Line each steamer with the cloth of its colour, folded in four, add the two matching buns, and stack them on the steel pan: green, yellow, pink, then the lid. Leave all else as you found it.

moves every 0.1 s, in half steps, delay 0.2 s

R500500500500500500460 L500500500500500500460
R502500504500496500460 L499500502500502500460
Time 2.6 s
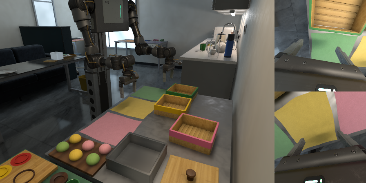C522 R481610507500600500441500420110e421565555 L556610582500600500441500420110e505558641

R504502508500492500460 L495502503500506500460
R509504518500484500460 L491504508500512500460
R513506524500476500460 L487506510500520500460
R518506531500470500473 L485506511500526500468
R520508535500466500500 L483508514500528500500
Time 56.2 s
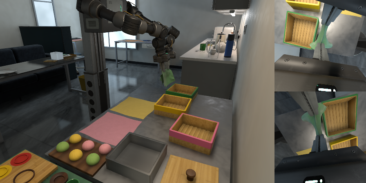C522 R544588564520598506586486450003e488505520 L553588580495593463414515549002e548523666

R500498500 L500498500
Re502504499 Le504506499
Re503510495 Le507512499
Re502512493 Le507516499
Re503512495 Le509516498
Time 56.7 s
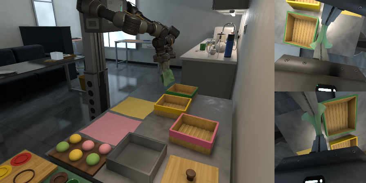C522 R544588564520598506586486451003e488506519 L553588580495593463414515549002e549524666

Re503514495 Le510518497
Re505516493 Le510520497
Re505516493 Le510520497
Re503516495 Le512520495
Re505516496 Le511518494
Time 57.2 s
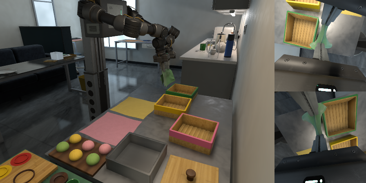C522 R544588564520598506586485450003e489510518 L553587581495593462414515549002e551529666

Re505514496 Le509518495
Re503514497 Le509512495
Re503512497 Le510506497
Re503510497 L500500500e510502500
Re502508499 Le508502501
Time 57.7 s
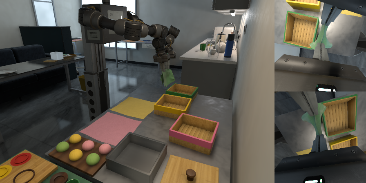C522 R544588564520598506586485450003e490514517 L553587580495593462414515549002e554533665

R500502500
R498502501
hold
hold
hold
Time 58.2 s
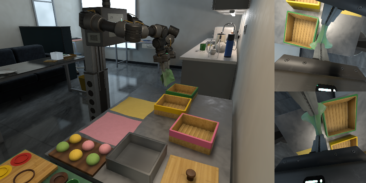C522 R544588564520598506586486450003e490515517 L553587581495593463414515549002e555533665

hold
hold
hold
hold
hold
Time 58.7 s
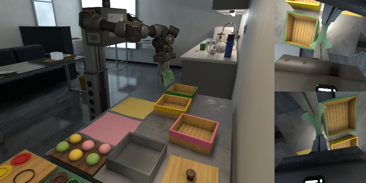C522 R544588564520598506586486450003e490515517 L553588580495593463414515549002e555533665

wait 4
R502500499 L500500500
R506498495499500498500 L507500496499500498500
R515496490497500497500e504484499 L515498490497500497500e506486498
R530496483496500493500e506472501 L530496483496500493500e512472498
R542494476495500491500e507466502 L542494476495500491500e512466495
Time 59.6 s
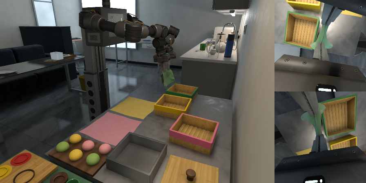C522 R546588563521598505586484451003e491514517 L555587579496592462414516549002e555532664

R548494471494500489500e508466504 L548494474494500489500e509468492
R552492468493500488500e507476505 L551496471493500488500e505478491
R553494470493500488500e505488506 L553496470493500488500
R551496471493500488500 L551496471493500488500
R551496471494500487500 L551496471493500488500
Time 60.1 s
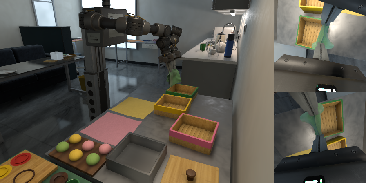C522 R558587556530595500584474452003e493507518 L568586572504590457416527548002e557525662

R553494470494500487500 L551496471493500488500
R552496468493500488500 L551498471493500488500
R550498469491500486500 L551498471493500488500
R551498471491500486500 L553498470493500485500
R553498470490500485500 L553498470492498484500
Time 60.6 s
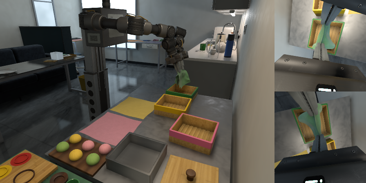C522 R572586548541591494580461454003e494508521 L581586565513586451420538546002e556524657

R554498468492500484500 L554498468490498485500
R554500468492500484500 L554500468490500485500
R553502470492500484500 L554502468490500482500
R553504470490500482500 L553502470490500482500
R553504470489500483500 L552504468489500483500
